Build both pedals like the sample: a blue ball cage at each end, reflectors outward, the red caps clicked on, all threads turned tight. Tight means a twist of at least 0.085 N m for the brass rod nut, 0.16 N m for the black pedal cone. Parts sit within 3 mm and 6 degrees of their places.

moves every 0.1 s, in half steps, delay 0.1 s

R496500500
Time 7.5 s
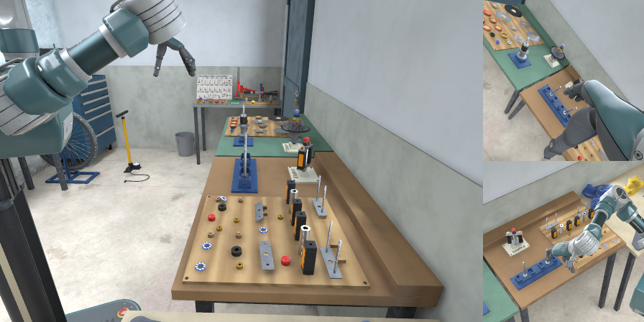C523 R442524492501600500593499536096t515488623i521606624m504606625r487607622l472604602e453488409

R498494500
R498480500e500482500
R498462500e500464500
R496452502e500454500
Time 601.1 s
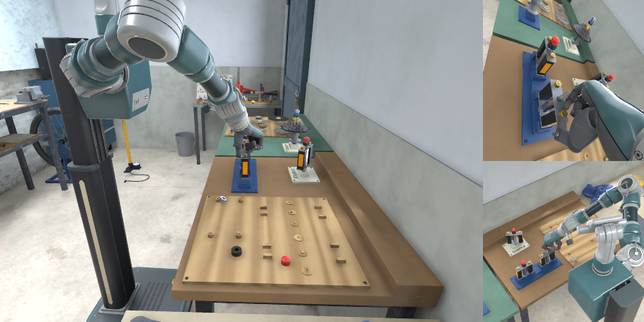C523 R502588459500600499558500581006t517532607i518562608m506543573r490540564l479539558e461495376

R496502500500540500500t501499499i500499499
R497502499500564500500t501503497i501496497m500500499r500500499l500500499
R498500501499582498500t501508495i502492495m500500497r500500497l500500497
R498498501499598498500t501511495i502490495l501500497e536546530
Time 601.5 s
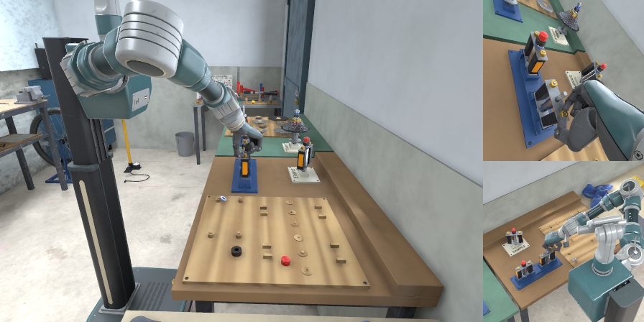C523 R502589458500600499577500563003t518534606i518559607m506543574r490540566l479539559e460504372

R496498502500614500500t501509495m500500497r500500497
R496498502500622500500t502510495i501489495m500500497r500500497l501501497e566528582
R495500503498622501500m500500497
R495500504498622501500m500500497r500500497l500500498e560530602
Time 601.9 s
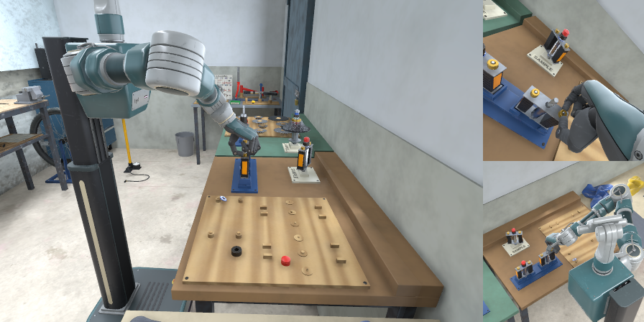C523 R502588458500600500600500492001t516535605i519558607m506543570r490540562l479539556e470512382

R494500505498614501500t504511495m500500497r500501497l500500498e548522595
R496500506498574501500e529506562
R497500508498530501500t505512494i502490494m500500497r500501498l500501498
R498500505498506501500
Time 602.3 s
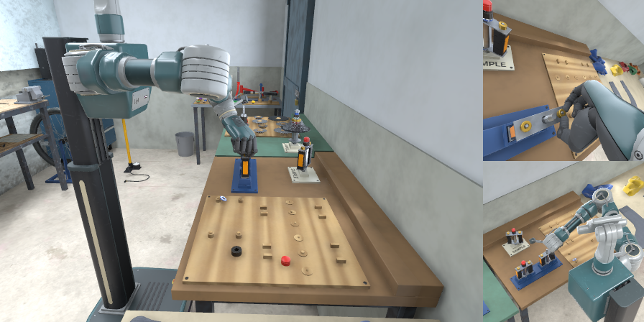C523 R501588458501600500568499427000t514536606i518557607m506543566r490541558l479540553e480516399

hold
Rm500501499r500501499l500501499
R499500503500500500500
hold
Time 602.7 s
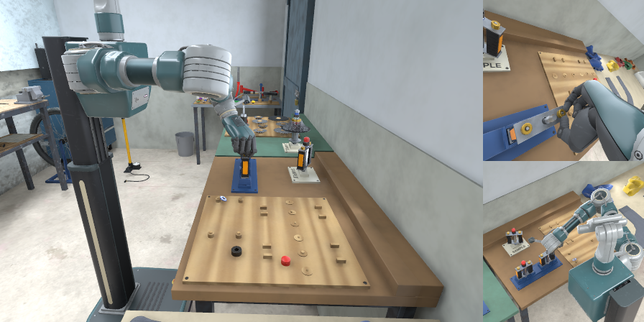C523 R501588458501600499566499425000t514536606i518557607m506544564r490542557l478541551e480516400

Rm500501499r499501499l500501500
hold
Rt505509495i502491495
Rt502504498i501496498
R501500506499500503500t500499500i500501500m500499501r501499500l500499500
hold
R499502507t500498500i499502500
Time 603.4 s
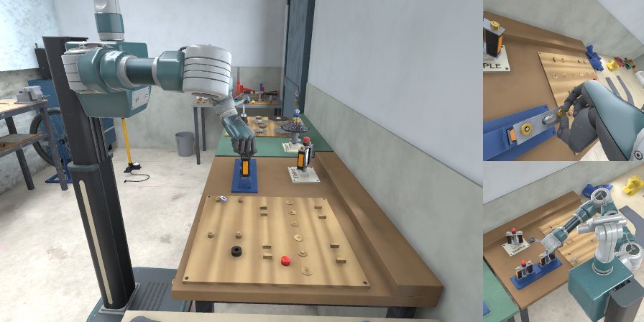C523 R501588458501600499566499425000t514536606i519558607m506545563r490543556l478542551e480516400

Rt501497500i500502500
Rt501497501i500502500
Rt500498500
hold
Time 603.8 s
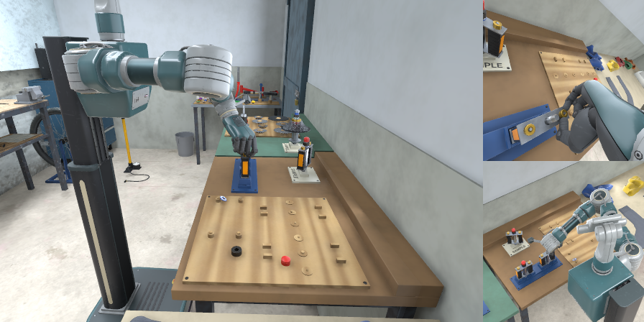C523 R502588459501600499566499425005t514532606i518561608m506544564r491542556l478541551e480516400

R498498501
R497498499
Rt500501500
Ri500501499m500500501r500500501l501500501
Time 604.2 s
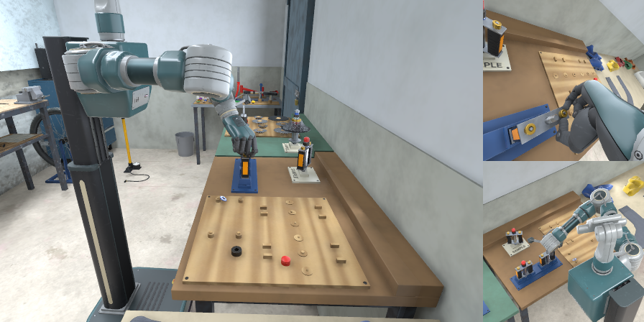C523 R501588458500600499566499425006t514532606i518561608m506544564r491542556l478541551e480516400

Rt502500501i500501500m500500505r500498503l501500503
Rt503499500m500499507r500499506l501499503
R499492503t502495500i499505500m500499507r499499504l501498505
R498476501500502500500t501490501i499509500m500500505l500499503e499470503
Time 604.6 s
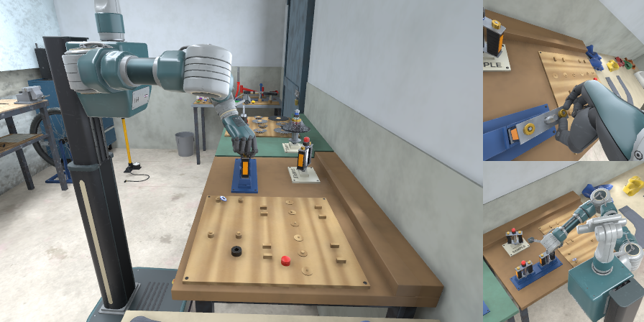C523 R501588458500600499566499425006t516532606i518562608m506543568r491540559l478541553e480516400

R494466496498504501500i499508500m500501503r500500502l500500503e497452499
R488468488498510501500t500495500m500501502r500500502l500500503e496458500
R482480480499516503500r500500502l500500502e493466494
R478492471497520503500r500500502l500500502e492472488
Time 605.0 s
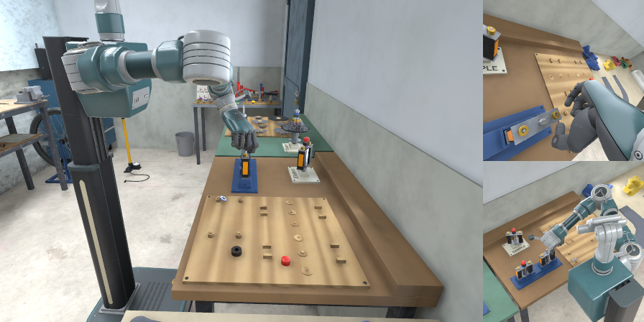C523 R501583457500600499563499423020t517522607i517571608m506544573r490540563l478540558e480509400

R472506462495524504500r500500502e492488484
R466522454496530506500r500500502e492498484
R462536447497536508500e492498482
R461546443497538508500e490512474
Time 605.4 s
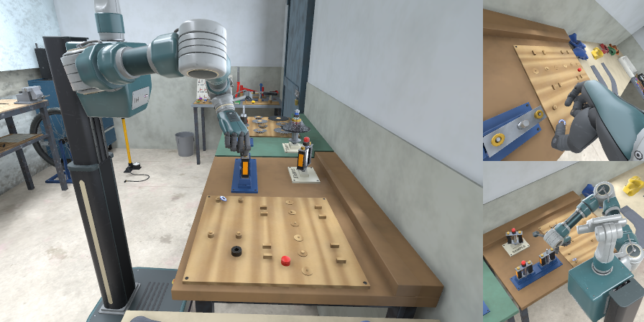C523 R495584449497600497549499413021t517522606i517572608m506544574r490540565l478540560e478506397

R461556443497536508500e490532474
R461568445497534508500
R468576455496530506500
R477576469498520505500
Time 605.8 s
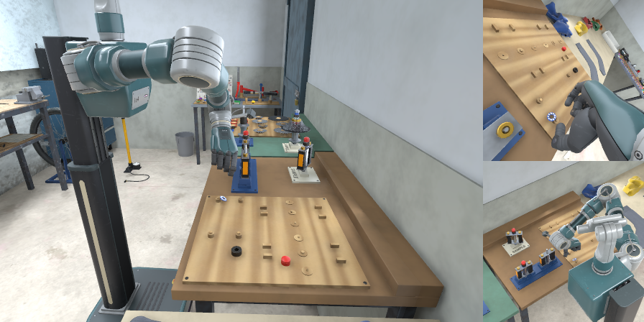C523 R487595437491600497525500403021t517522606i517572608m506544574r490540566l478540560e476511392

R488566484499512503500
R493548494e497540493
R496530502
R498514501
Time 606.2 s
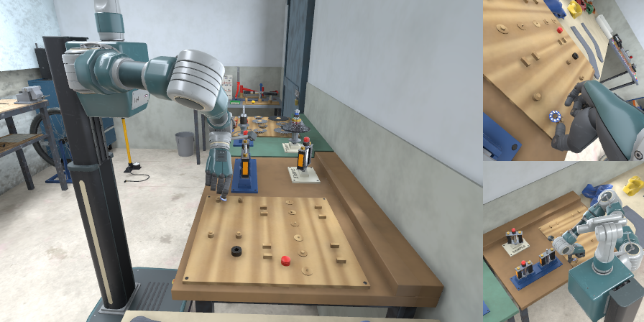C523 R484609432488599498514499401021t517522606i517572608m506544574r490540566l478540560e475521390

hold
R499498503
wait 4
R499498503
hold
hold
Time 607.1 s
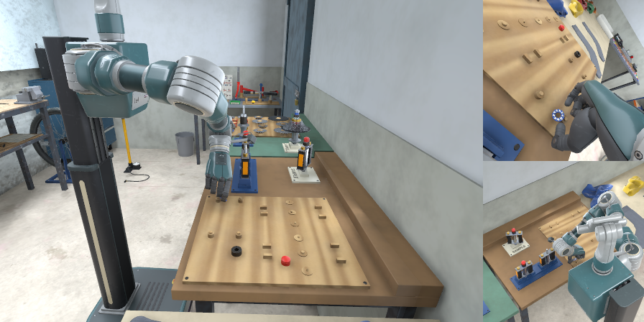C523 R484611432488599498515499401021t517522606i517572608m506544574r490540566l478540560e475523390

R499500503
R499504503
R499508503
R497510503
R496512502
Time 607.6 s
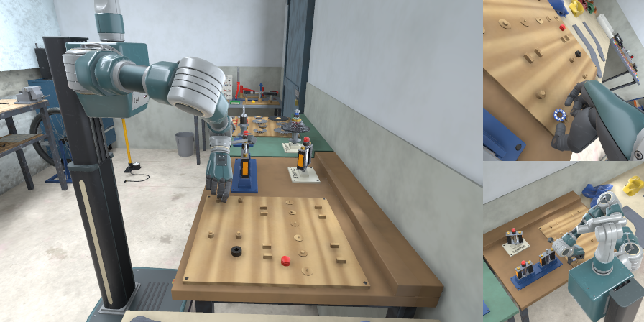C523 R484612432488599498515499401021t517522606i517572608m506544574r490540566l478540560e475523390

R498512501
R498510501
R499508503
hold
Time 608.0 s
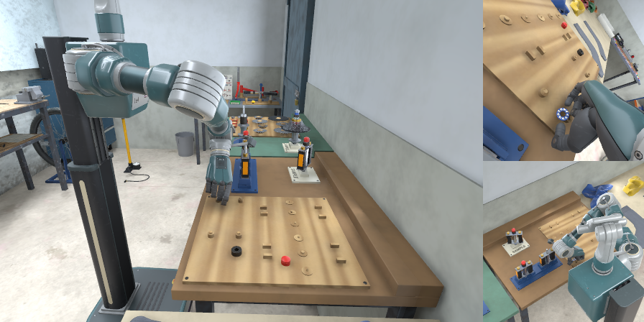C523 R484614432488599498515499401021t517522606i517572608m506544574r490540566l478540560e476525391

R498502501
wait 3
Rt500504500i500495500
Rt501505500
Ri501495500
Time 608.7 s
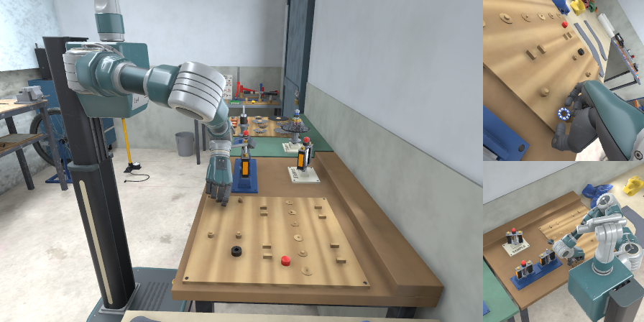C523 R484615432488599498515499401020t517523606i517570608m506544574r490540566l478540560e476525391

Ri501495500
Rt500502500i500495500
Rt500502500i500495500
Rt500499499i500499499
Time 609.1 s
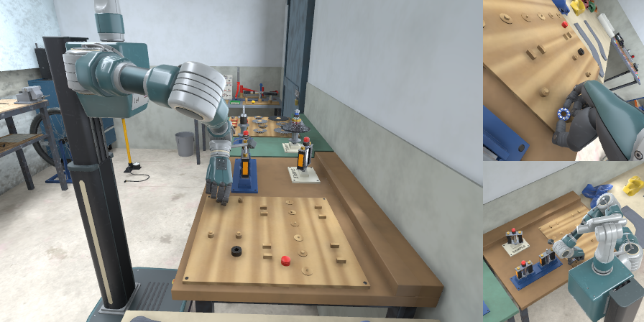C523 R484615432488599498515499401012t517527607i518564608m506544574r490540566l478540560e476525391

Rt500502499i501497498m500500499r500500499l501500499
Rt500506498i501494497m500500497r500500497l501500497
Rt500507498i501493497
Rt500507497i501492497m500500497r500500497l501500497
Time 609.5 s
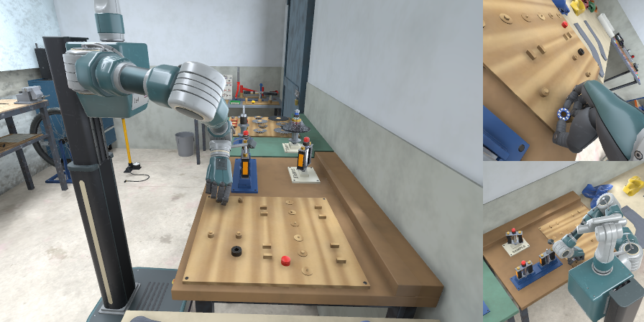C523 R484615432488599498515499401010t517528606i518563607m506544573r490540565l479540558e476525391

Rt501507497m500500497r500500497
Rt501506498m500500497l500500498
Rt501503499i501495498m500500497r500500497l500500498
Rt500501499m500500497l500500498
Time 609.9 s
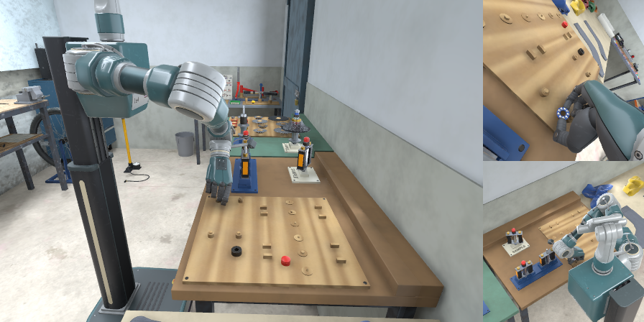C523 R484615432488599498515499401009t518530606i518562608m506544569r490540561l479540555e476525391

R499492503i501495499m500500497r500501498l500501498
R499476503
R500454504500496500500t499502499
R505430511501488497500r499502499
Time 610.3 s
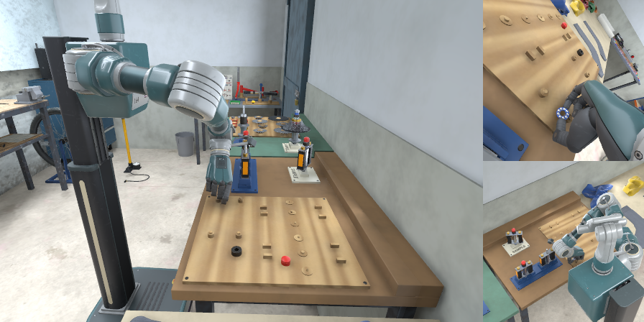C523 R484613432488599497515499401009t518529606i518563609m506544565r490541558l479541553e475524390

R514416520501476493500e497444495
R525414530502460486500e499436503
R532420540505446482500e496432502
R532434545509438481500
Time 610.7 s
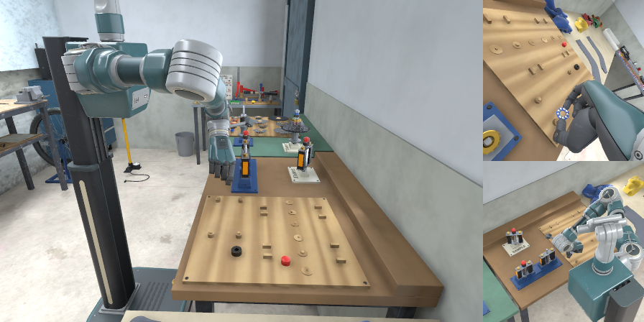C523 R487597435494600497531499405009t518529607i518563609m506544565r490542558l478541553e475514389

R529448544511436482500
R526458543514436483500i501494497
R525464544516436486500e469472461
R522470543516436488500t500503498m500501500e463478453
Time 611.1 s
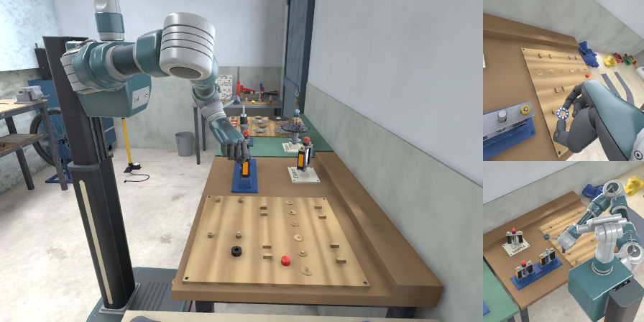C523 R495586445506600505569499428009t518529607i518563609m506544565r490542558l478541553e472504386

R522472543519436489500t500504498i501493497m500501499r500500499l500501499e456488448
R520476544522436490500t500505497i501492496e452498439
R517480543521436493500m500500499r500501499e452504443
R515484542522436494500t500506497i502491495m500500499r500501499l500500499e454506448
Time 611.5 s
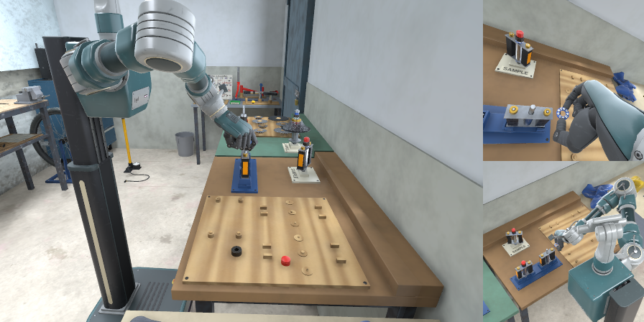C523 R499580454508597521594500467009t518530606i518563608m506545564r490542557l478542552e464501377

R512488541521440497500e463506462
R509494538520446500500i502491496e474502472
R506500532517454503500e486498489
R504504527515464504500e495494498
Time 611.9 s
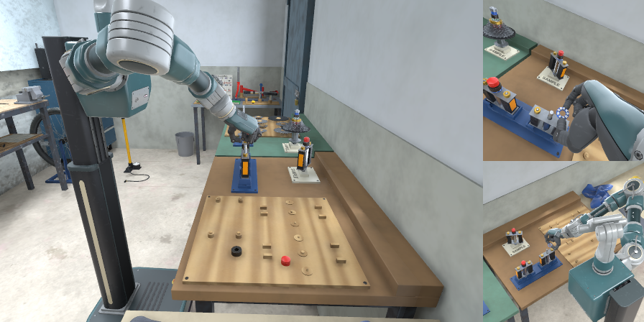C523 R502577462497594535600499509009t518530606i518562608m506545563r490543556l478542551e457501370

R503510521512474503500t500505498i501492497e502496504
R500516513507482501500t500502499i500494498m500500499
R497518508503490501500t500501499i500495498m501500500
R498512505m500500501r500500501l501500501
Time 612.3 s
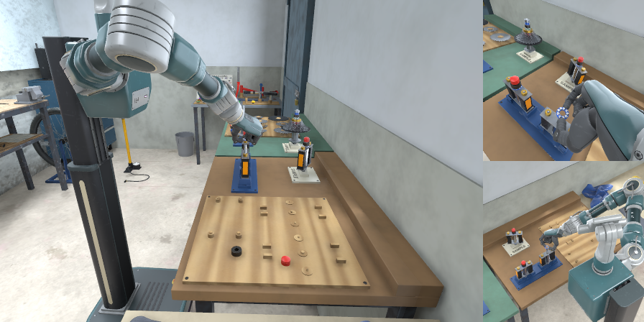C523 R502579467487590541595500530009t518530607i518563608m506545563r490543556l478542551e458500371

Rm500500502r500499501
hold
hold
R498500501502500499500
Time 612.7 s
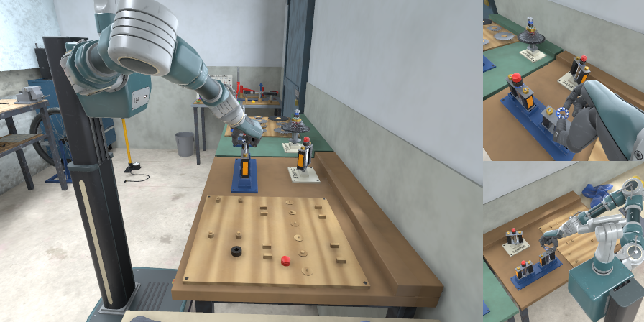C523 R502581467486590541595500532009t518530607i518563608m506545564r490542557l478542552e458501371

R497502499
R499506498
R498510501
R498510501
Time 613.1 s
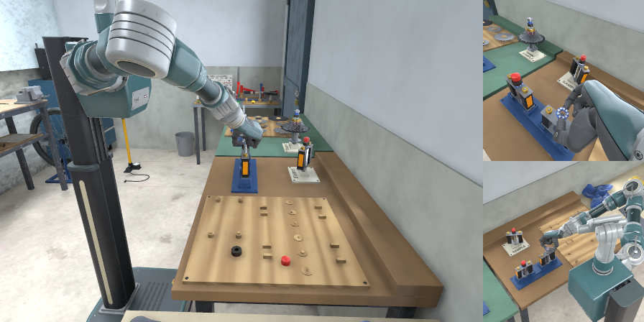C523 R502581467487590542595499532009t518530607i518563608m506545565r490542557l478542552e458502370

R498508501
R499506503
R497508503
R497510503
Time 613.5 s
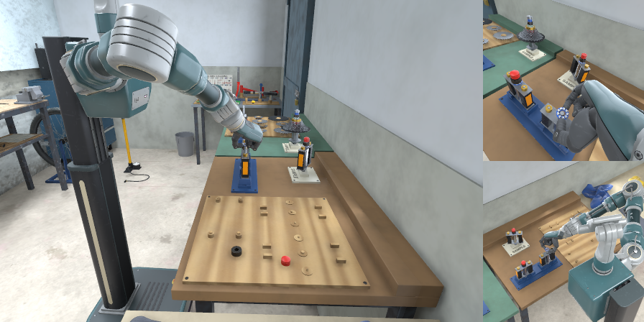C523 R502583467487590542595499532009t518530607i518563608m506545565r490542557l478542552e458504370

R498512501
R498512501
R498512501
R499512503
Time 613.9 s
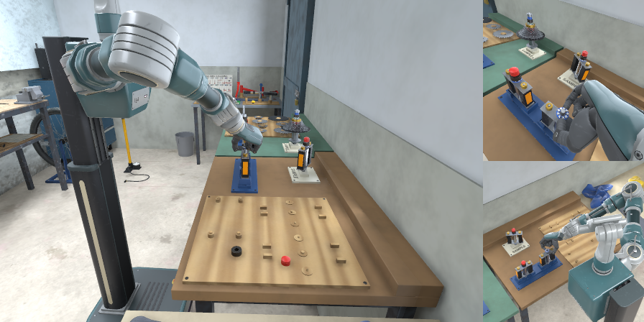C523 R502586467487590542595499532009t518530607i518563608m506545565r490542557l478542552e459506370

R499512503
R497510503
R496508502
hold
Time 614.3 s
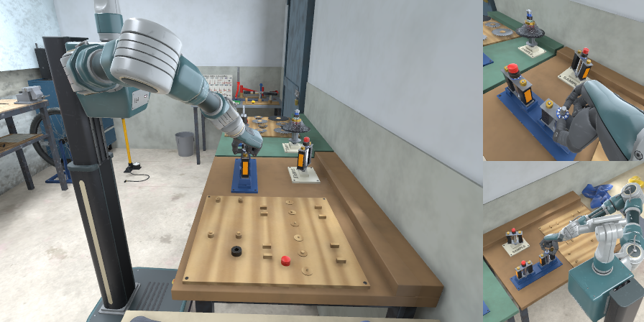C523 R502588467487590541595500532009t518530607i518563608m506545565r490542557l478542552e459508370

hold
hold
Rt499501499i501495498r500500501
R499500503499498498500i500498499r500500501
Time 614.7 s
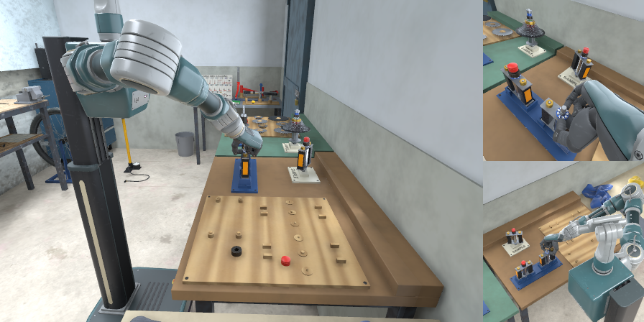C523 R502589467487590541595499532009t518530607i518563608m506545565r490542557l478542552e459509370

Rt500499500i500501500r500500499
Ri500501500r500500499
Rt500498500i500502500
Rt500497500
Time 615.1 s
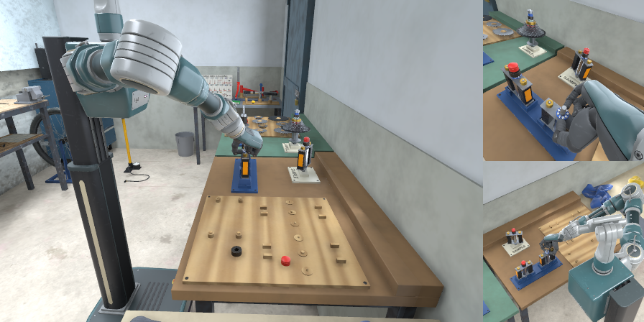C523 R502589467487590541595499533011t518528607i518564609m506545565r490542557l478542552e459509370

Rt499495500i499505499r500500501
Rt499495500i499505499m500499505r500500502l500499504
Rm500499507r500497504l500499503
R496496502i500502500m500499507r500498506l500500503
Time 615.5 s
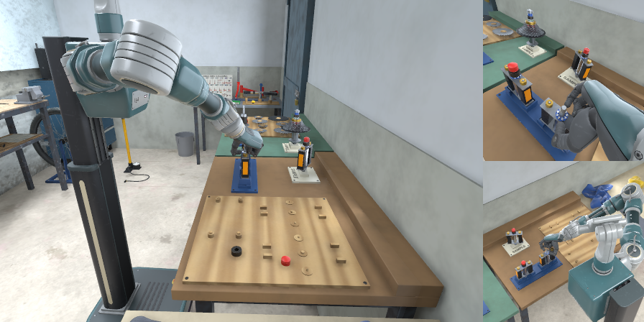C523 R502589467487590541595499533019t517523607i517569608m506544567r490542559l478541554e459509370

R496478502i500502500m500500504l500500502
R498460501m500500503r500501503
R498450496500498500500r500500502l500500502
R498454486497494499500r500500502e478458490
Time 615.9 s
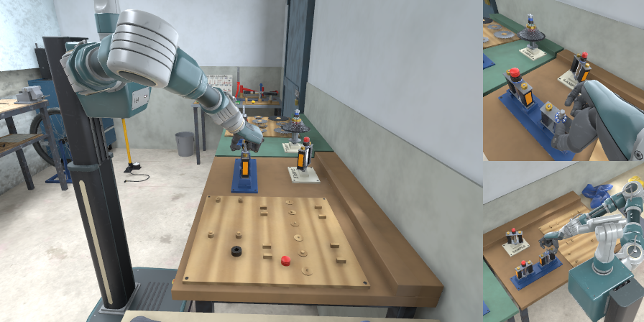C523 R502583466487590541595499533021t517522607i517572608m506544574r490540564l478541557e458506370

R495466460495488498500l500500501e464464479
R495478436490482498500l501498502e450470468
R496490420489478496500e445474466
R496498416489476494500l501499501e443496462
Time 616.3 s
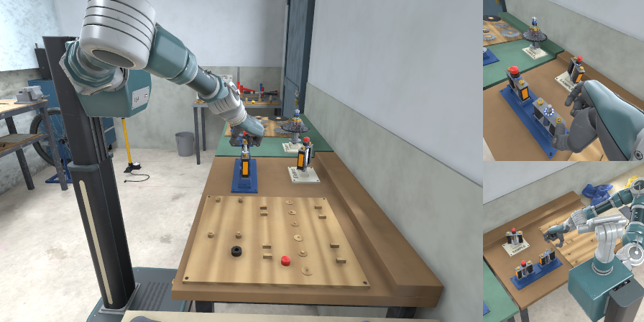C523 R502577456484592536591499541021t517522607i517572608m506544574r490540566l478539559e451498365

R494504410488474492500e432538448
R490512403487472491500e422576441
R489518395487470491500e421578448
R490522392487468491500e430554464
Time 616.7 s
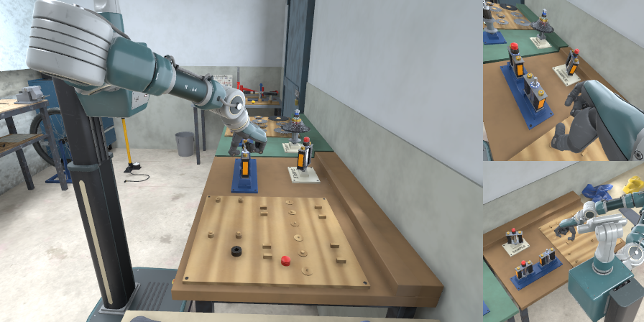C523 R501579436484595525582499557021t517522607i517572608m506544574r490540566l479539559e437504355

R492524396486468489500e443536476
R492526398488468488500e450530481
R492530396488470488500e459522488
R491534394488470488500
